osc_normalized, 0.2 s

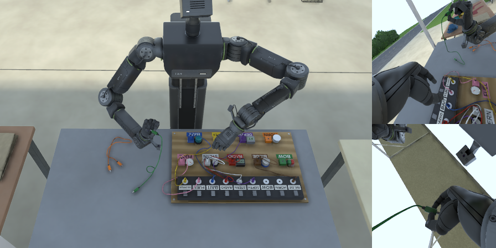R 492 -172 379, 77 4 64, -59 43 68, 4, tips 15 25 91, 16 46 92, 6 38 53, -9 36 47, -18 35 43. L 500 96 287, -13 -17 -98, -66 75 -4, 15, tips 13 -20 104, 13 -59 105, 5 -37 62, -8 -34 56, -18 -33 50. Base. Camera 1261 -97 1436, -61 4 -79, 4 100 3

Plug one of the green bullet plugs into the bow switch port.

[0.018, 0.132, -0.088, 0.129, 0.131, 0.087, 0.99, 0.000, 0.000, 0.000, 0.000, 0.000, 0.000, 0.000, 0.000, 0.000, 0.000, 0.000, 0.000, 0.000, 0.000, 0.000, 0.044, -0.205, 0.096, -0.214, 0.284, 0.202, 0.61, 0.000, 0.000, 0.000, 0.000, 0.000, 0.000, 0.000, 0.000, 0.000, 0.000, 0.000, 0.000, 0.000, 0.000, 0.000, 0.000, 0.000, 0.000]
